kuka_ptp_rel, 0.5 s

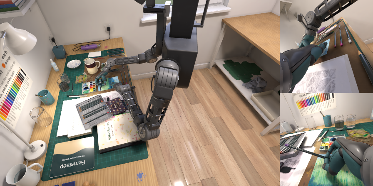R joints 27 15 -31 78 64 -52 10, 578 2 761, -24 67 -70, 94 33 -1, 0, tips 17 35 106, 19 51 107, 6 45 63, -10 43 56. L joints 8 29 -48 115 14 -46 14, 423 -3 727, 18 -17 -97, -71 66 -25, 21, tips 55 -104 75, 24 -133 108, 5 -146 109, -15 -135 107. Torso joints 368. Base. Camera 23 804 1678, 18 -64 -75, -98 -22 -5

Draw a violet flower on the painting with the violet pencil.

R: PTP_REL {A1 0.36, A2 -0.11, A3 0.12, A4 -0.58, A5 0.27, A6 -0.10, A7 -0.38}
L: GRIP(6.0)
